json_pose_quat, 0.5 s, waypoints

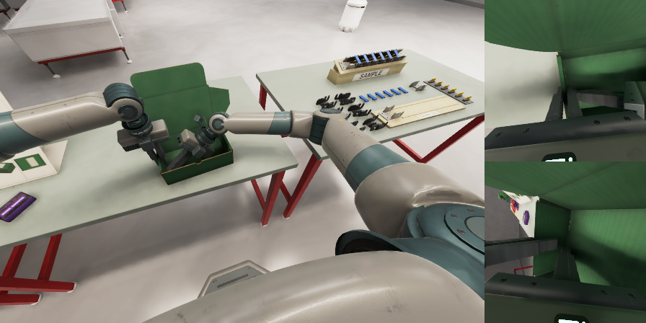R 571 109 17, -7 81 -58, 5 -58 -81, 0. L 591 130 51, 10 1 -99, 9 -100 0, 10. Base. Camera 127 -24 553, 58 -19 -79, -32 -95 0
{"right": {"position": [0.571, 0.109, 0.017], "rotation": [0.457, -0.888, -0.037, 0.019], "gripper": 0.000}, "left": {"position": [0.591, 0.130, 0.051], "rotation": [0.004, -0.998, -0.045, -0.051], "gripper": 0.010}, "base": [0.000, 0.000, 0.000]}

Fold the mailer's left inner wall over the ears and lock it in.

{"right": {"position": [0.570, 0.112, 0.010], "rotation": [0.454, -0.890, -0.037, 0.019]}, "left": {"position": [0.591, 0.130, 0.113], "rotation": [0.004, -0.998, -0.044, -0.051], "gripper": 0.022}}
